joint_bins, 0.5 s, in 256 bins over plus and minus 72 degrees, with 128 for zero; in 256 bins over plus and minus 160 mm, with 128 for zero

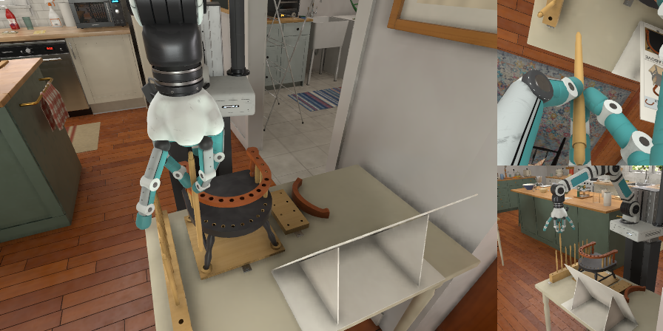R joints -3 27 83 0 69 -66, 652 31 396, 1 0 -100, 36 93 0, 3, tips 0 -9 145, 90 -29 145, 5 7 146, -6 8 146, -96 -31 142. Torso joints 712. Base. Camera 996 66 662, -81 12 -58, 15 99 0

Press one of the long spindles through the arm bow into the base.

111 108 149 128 127 140 25 128 128 128 128 128 128 128 128 128 128 128 128 130 129 129 128 128 128 128
